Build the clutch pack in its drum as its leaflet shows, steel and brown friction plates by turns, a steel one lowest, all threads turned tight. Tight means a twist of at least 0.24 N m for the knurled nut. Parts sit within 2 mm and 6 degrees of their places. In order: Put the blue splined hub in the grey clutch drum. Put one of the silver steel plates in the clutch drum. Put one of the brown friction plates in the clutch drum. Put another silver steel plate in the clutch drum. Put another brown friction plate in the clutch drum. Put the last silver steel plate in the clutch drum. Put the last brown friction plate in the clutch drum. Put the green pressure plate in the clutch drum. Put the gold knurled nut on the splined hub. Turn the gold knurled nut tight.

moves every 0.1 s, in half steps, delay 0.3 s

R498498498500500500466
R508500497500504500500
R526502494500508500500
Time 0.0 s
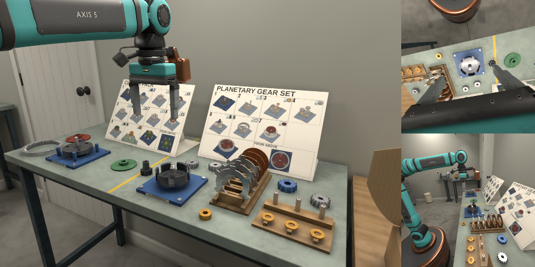C519 R469540406500600500412500547110

R561508490500518500500
R601514487500530500500
R636520481500542500500
R658524479500550500500
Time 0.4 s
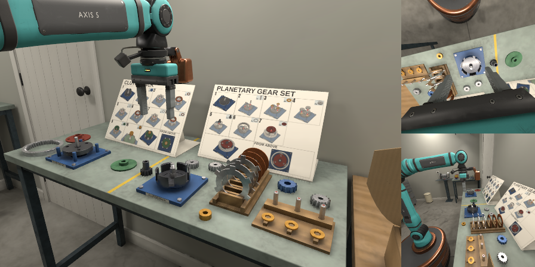C519 R472540406500600500414500551076

R670528478500554498500
R676530480500558498500
R677534486500560498500
R677538494500562498500
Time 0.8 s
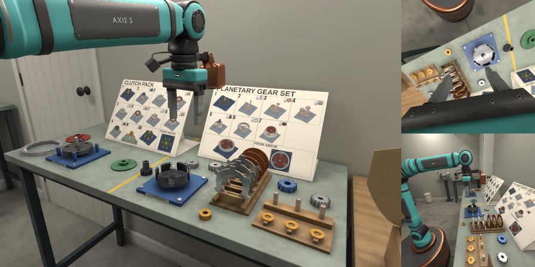C519 R492544404499600500426499568076

R676544504500564498500
R673550514498568498500
R669556528498572500500
R664564539498574500500
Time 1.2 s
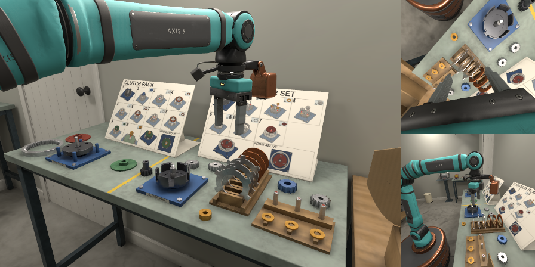C519 R523550403499600500456499590076

R647582546500572498500
R627604545500564498500
R596626537500550498500
R564640526500534498500
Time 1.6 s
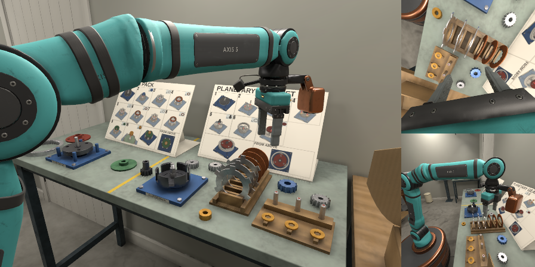C519 R549560409499600500494500600076

R537628515500520498500
R516598507500510498500
R504562502
R498532500
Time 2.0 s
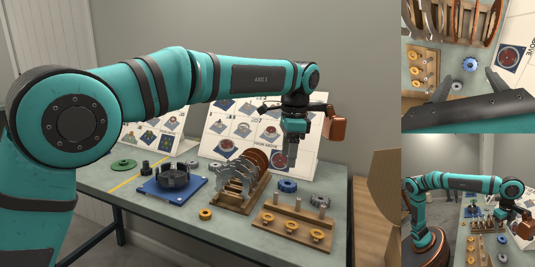C519 R563581414499600500517500598076

R498514500
hold
hold
hold
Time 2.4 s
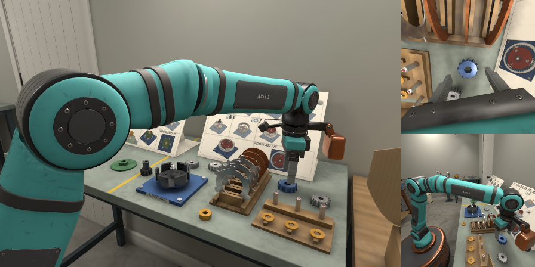C519 R563589415500600500519500598076

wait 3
R496494500
hold
R496494498
R496494498
hold
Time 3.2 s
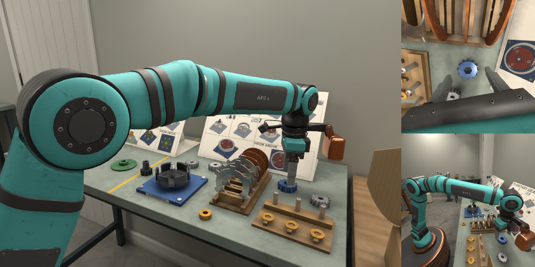C519 R563590415500600500519500598076

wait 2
R498506500
R498518498
R498532498
R498542498
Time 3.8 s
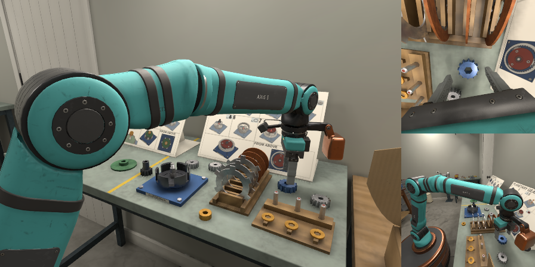C519 R563589415500600500519500598076

R496540500
R496534500
R496520500
hold
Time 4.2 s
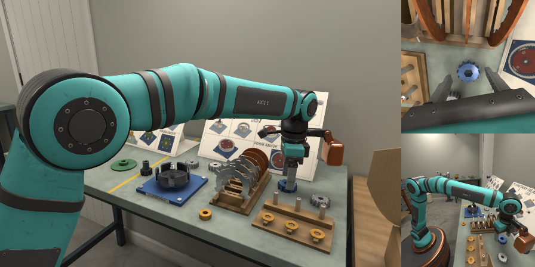C519 R563595415500600500519500598076

hold
R498498498500500500467
hold
hold
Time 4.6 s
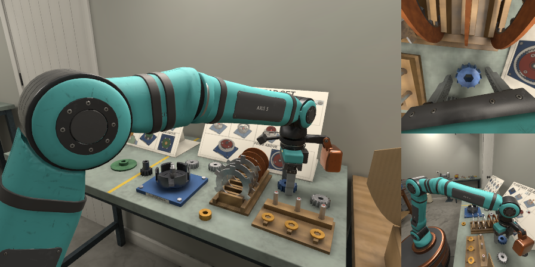C519 R563598415500600500519500598076

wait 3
R498480500
R498458500
R494416498500502500500
R489378491500506500500
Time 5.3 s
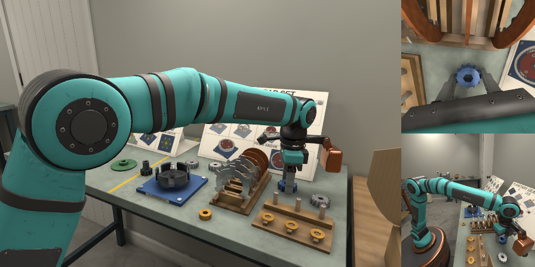C519 R563599414500600500519500598055

R477348480500512500500
R462334467500518500500
R443338450500528500500
R424350435500538500500
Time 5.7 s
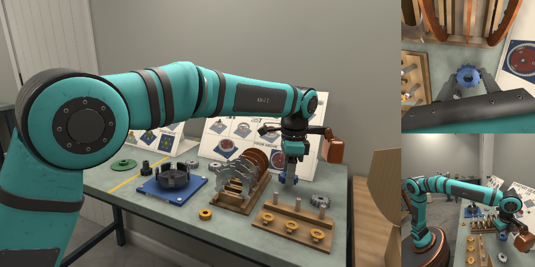C519 R562586414500600500521500598055

R403368423500548500500
R385388418500554500500
R364410431500560500500
R347432451500564500500
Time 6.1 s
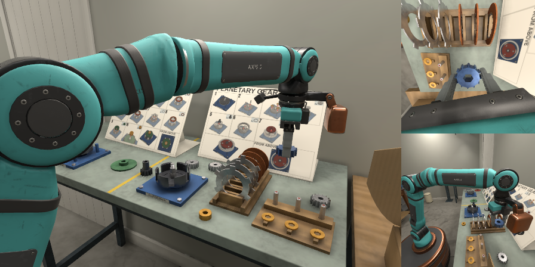C519 R556564407500600500533500594055

R333456485498564500500
R326480516498562500500
R328502546500556502500
R333518567500550502500
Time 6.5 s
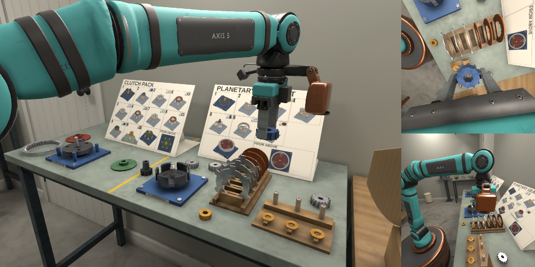C519 R533548395500600501564499576055

R340530579500546502500
R346540588500542502500
R354558588502538500500
R366578585502534500500
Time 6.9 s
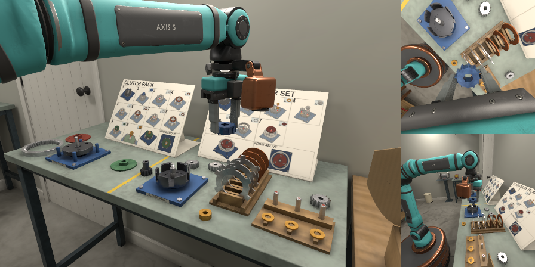C519 R507548401500600500585500553055

R393604569502528500500
R422620549500520502500
R454608527500512502500
R475582512
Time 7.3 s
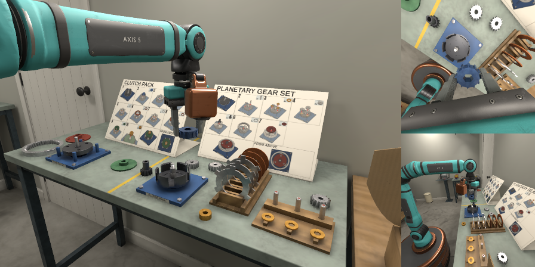C519 R484558414501600500594499534055

R490548503
R496524502
R498510500
hold
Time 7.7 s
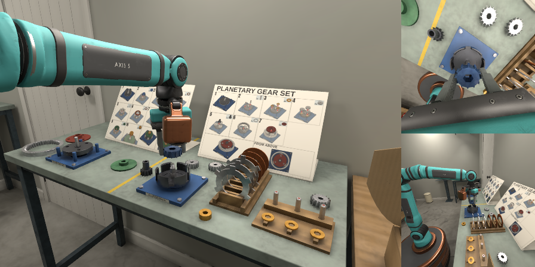C519 R477574419500600500596500527055

hold
hold
hold
hold
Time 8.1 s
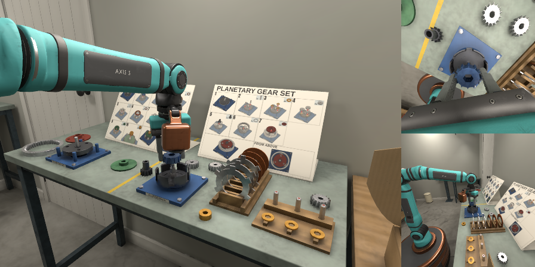C519 R476577419500600500596500527055

R500496498
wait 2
R502508498
R502522498
R502534498
R500540498
R498544498
R498546498
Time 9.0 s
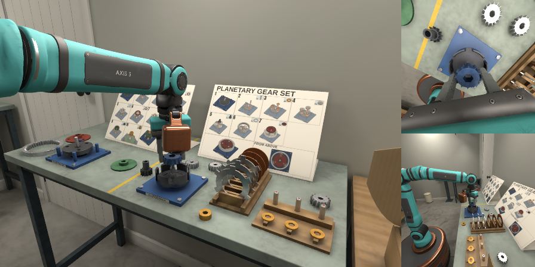C519 R477578419500600500596500527055

R498542498
R500536498
R500524498
hold
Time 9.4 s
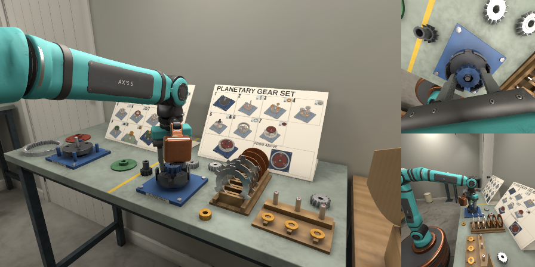C519 R477585419500600500596500527055

hold
hold
R500498498500500500511
hold
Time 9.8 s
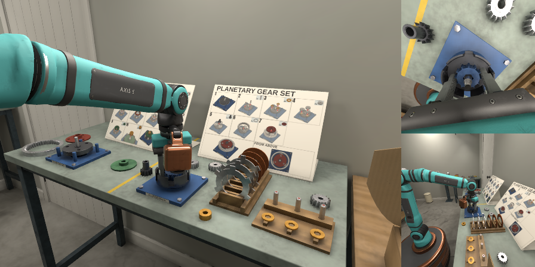C519 R477591419500600500596500527055

hold
hold
hold
hold
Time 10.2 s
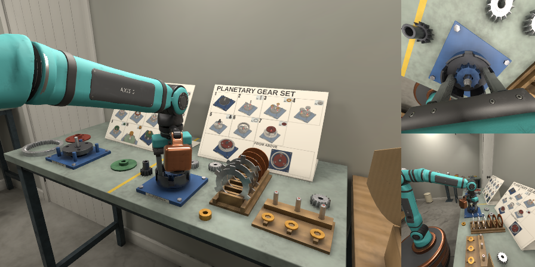C519 R477591419500600500596500527066

R498482498
R498462498
R500424498
R509392493500494500500
R538382475500478500500
R574390451500460500500
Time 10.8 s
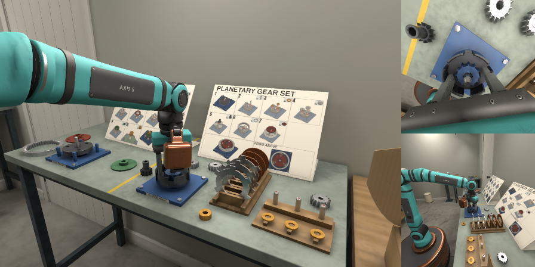C519 R477586419500600500596500527066

R607412429500444500500
R626432416500432500460
R635446409500426500460
R637454407500424498468
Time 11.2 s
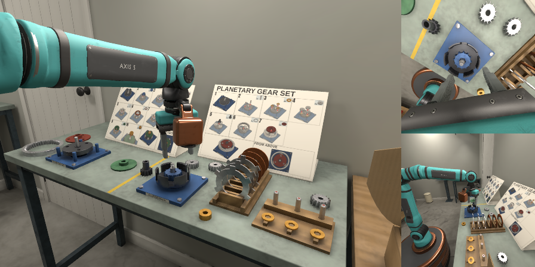C519 R486569414500600500590500543066

R632466413500428498500
R620482420500436498500
R584506444500454498500
R546522467
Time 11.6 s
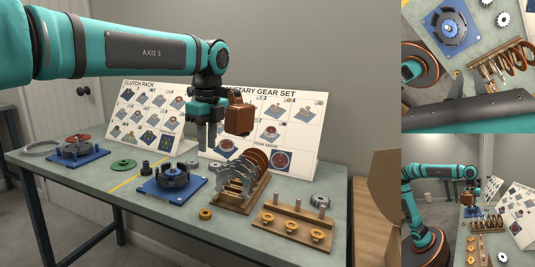C519 R508561400499600500566500575020

R517524485
R504518494
hold
hold
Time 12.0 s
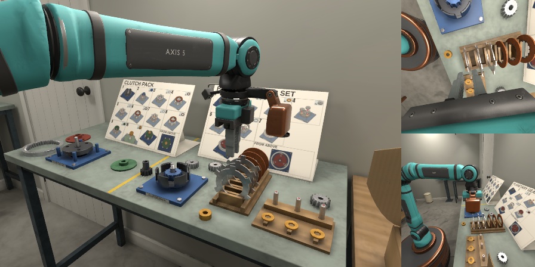C519 R518562394500600500550500587020

hold
hold
hold
hold
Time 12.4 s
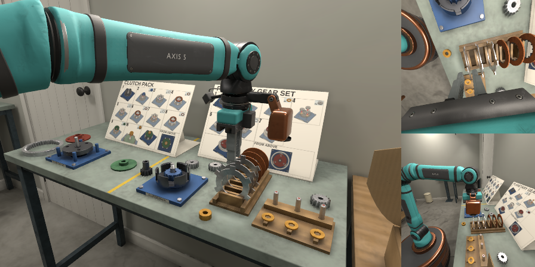C519 R519564393500600500549500587020

R496498500
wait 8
R496512500
R496526500500498500500
R496536500
R498536500
R498526500
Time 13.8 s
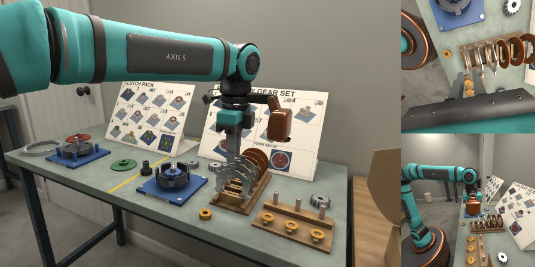C519 R519565394500600500549500587020

hold
hold
R498498498500500500480
R498498498
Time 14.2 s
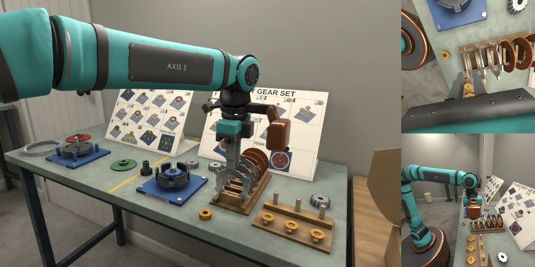C519 R519571394500600500549500587020

hold
hold
hold
hold
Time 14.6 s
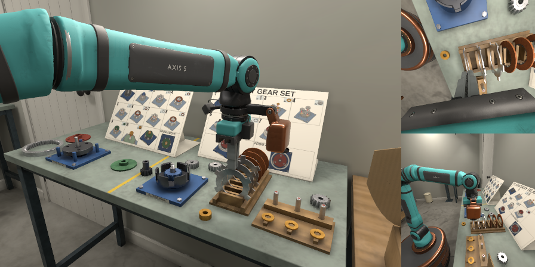C519 R519571394500600500548500587003

R498482500
R496460500
R496418498498498498500
R490386495496494496500
R475388488487478487500
R455416481476460476500
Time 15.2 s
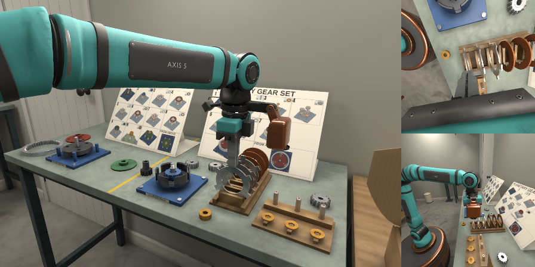C519 R519567394500600500548500588003

R438464476464444465500
R430504473461436461500
R428532475459432459500
R429542477459430459500
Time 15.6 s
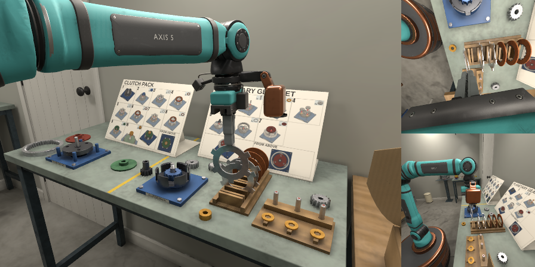C519 R515553392508599493537504593003

R431542481457428459500
R433538487457430459500
R434534495457430459500
R436530504459430459500
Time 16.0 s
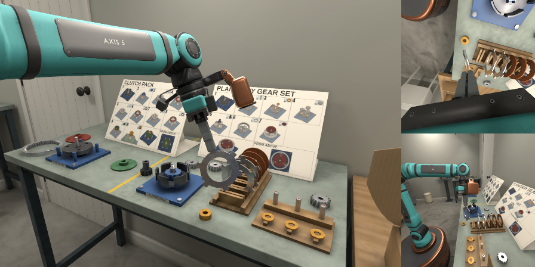C519 R503558387540589478499524597003

R437526512459430459500
R438520520459430459500
R440516528459430459500
R441512536459430459500
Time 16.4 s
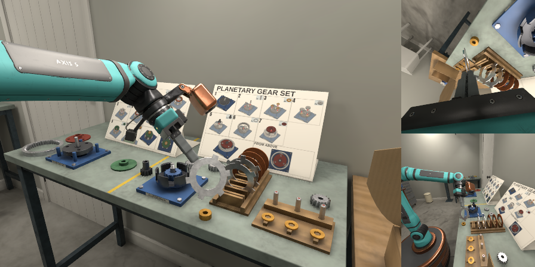C519 R494563387564574479475546585003

R441508544459430459500
R442504550459430459500
R444502558459430459500
R444500562457430459500
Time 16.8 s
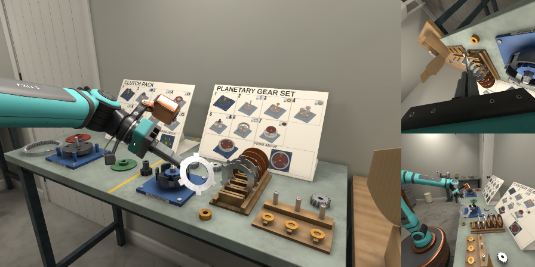C519 R484566392585553494460570559003

R443498566457428459500
R441502566459430459500
R446520562463434461500
R450540555466442466500
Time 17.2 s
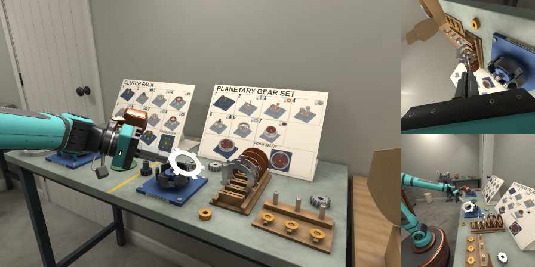C519 R475567401592533519463589525003

R465552538476460476500
R481550519
R494536506
R500520500
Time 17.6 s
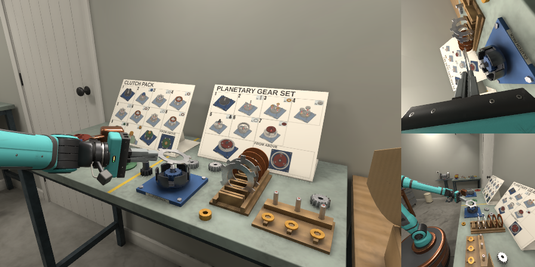C519 R466571411587521546480598495003

R500510498
hold
hold
hold
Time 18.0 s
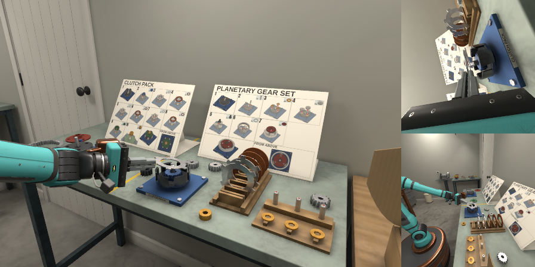C519 R465577412584520550483598490003

hold
hold
hold
R502496498
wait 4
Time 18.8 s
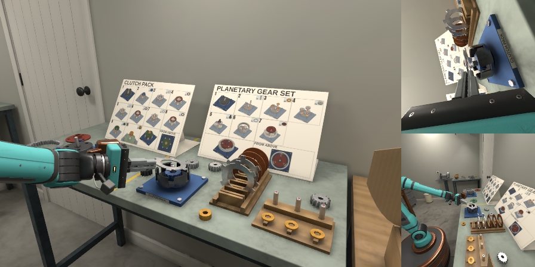C519 R465577412584520550483598490003

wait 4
R500508498504498496500
R500518500504498494500
R502528500504498494500
R502532500
R500532498502500498500
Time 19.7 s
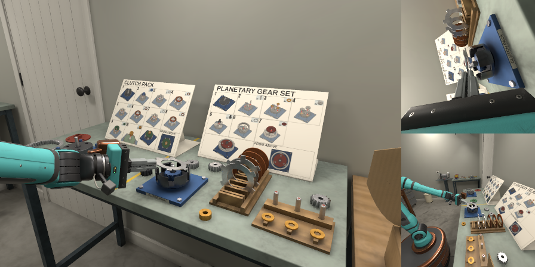C519 R465578412584518551484598491003

R500528498
R498520498
hold
hold
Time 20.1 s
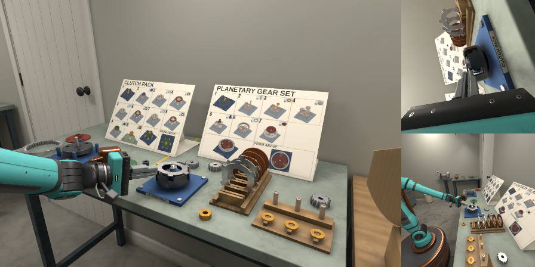C519 R466583412585516551486599492003

hold
hold
R498500498498500502540
R498500498498500502540
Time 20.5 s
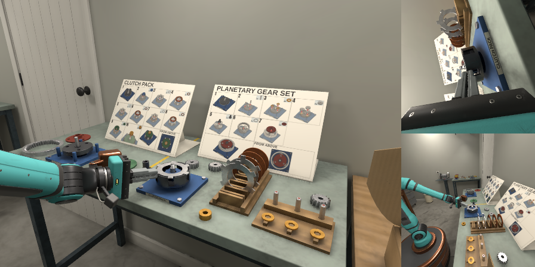C519 R466585412585515551487599492003

R500498498500500500530
hold
hold
hold
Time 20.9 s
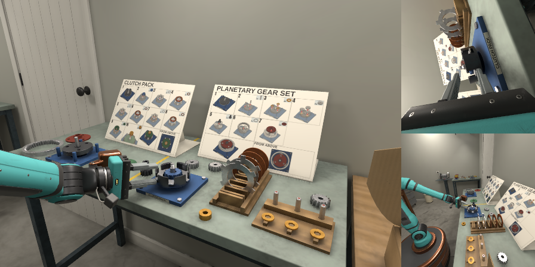C519 R465585412585516551486599492047

R496498496
R490498493
R485498489
R481498489
R485498489
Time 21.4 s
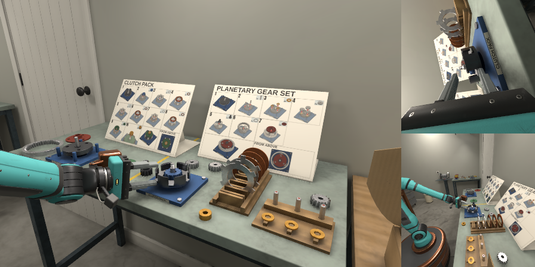C519 R465585412585516551486599492047

hold
hold
hold
R498498498
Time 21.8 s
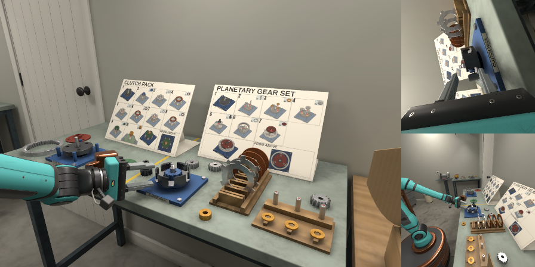C519 R463585411585516551486599492047

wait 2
R492482495
R488462493
R490422495500500502500
R500386502498498504500
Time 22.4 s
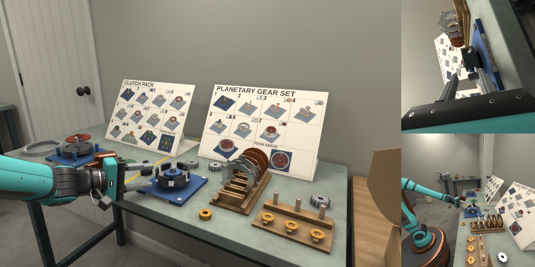C519 R463585410585516551486599492047

R515358517493496508500
R532346532489494511500
R549350551485492517500
R565360569483490521473
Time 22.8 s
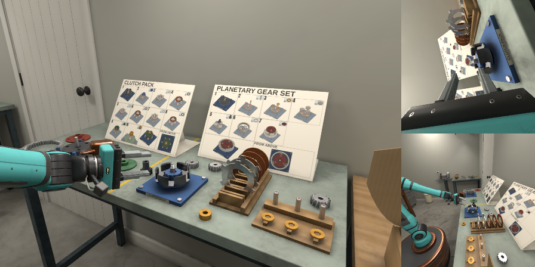C519 R462570411584518551485598491047

R578376584480486527500
R588390594476484528500
R595402599474482532500
R602412597472482534500
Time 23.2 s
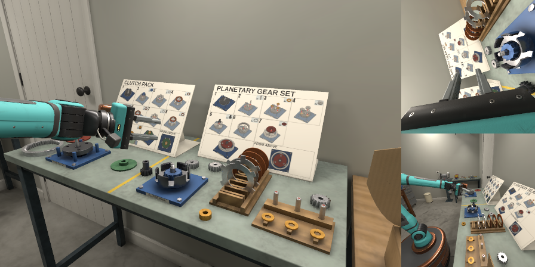C519 R471548421579532552475595480020

R610426588469480538500
R615442576465478542500
R624462559461476545500
R633482541458472551500
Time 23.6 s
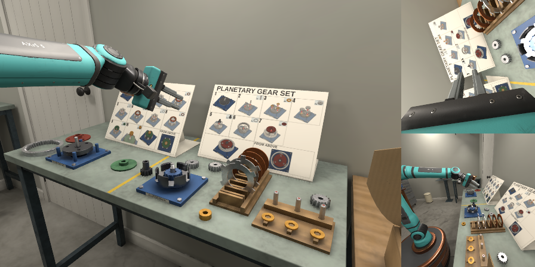C519 R485535435568551552462586465020

R643506518454470557500
R647528494452470559500
R646550472452470559500
R642568454452472559500
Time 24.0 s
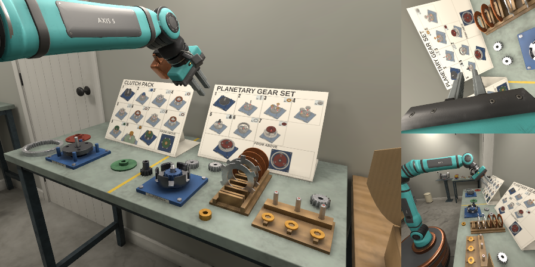C519 R508530445542580543448560440020

R628590445456474553500
R612610444461478547500
R588628452467482538500
R561640464476488526500
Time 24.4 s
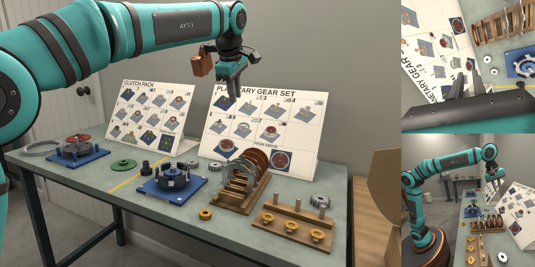C519 R531540440509597523446524420020

R536628478483492517500
R513598489
R502560494
R498532498
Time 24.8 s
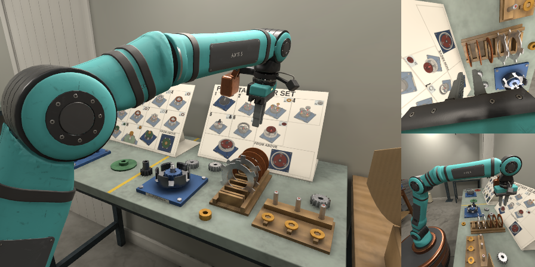C519 R543558435491599510450504413020

R498514498
hold
hold
hold
